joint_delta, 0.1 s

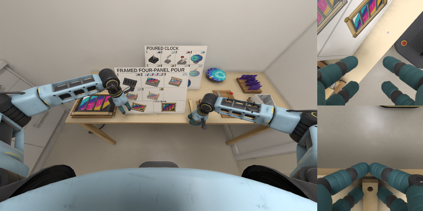R joints 60 57 -93 108 64 -69 -34, 400 -233 19, 1 0 -100, -1 100 0, 0, tips 19 -8 128, 19 6 127, -19 16 131, -19 -16 131. L joints 72 52 -88 108 -104 82 -86, 441 199 121, -1 0 -100, -80 -61 1, 29, tips 18 23 131, 19 -23 131, -19 -22 131, -19 23 131. Torso joints 760. Base. Head 0 57. Camera 124 0 646, 54 0 -84, 0 -100 0

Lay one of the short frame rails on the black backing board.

R486532493557475500531500t500501500i500499500m500486494r500514494 L500500500500500500500501t500500500i500500500m500500500r500500500 B500500500 E501500
